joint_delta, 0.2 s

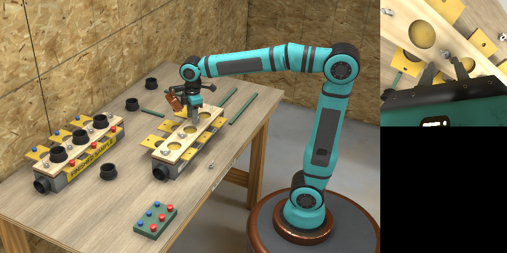R joints -8 -8 113 0 75 -38, 559 73 113, 0 1 -100, -72 70 1, 44. Base. Camera -120 1549 1157, 35 -75 -56, -91 -42 -1

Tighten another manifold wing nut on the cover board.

R526517485500498475499 B500500500
